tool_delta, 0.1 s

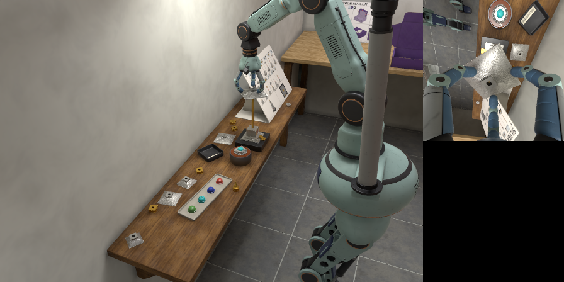R 133 679 1458, 3 100 0, -70 2 72, 69, tips 0 -42 143, 37 21 143, -37 21 143. Base. Camera 961, -3 54 84, 100 5 0

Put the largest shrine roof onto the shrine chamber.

R500500500500500500572t500461504i533519504m467519504
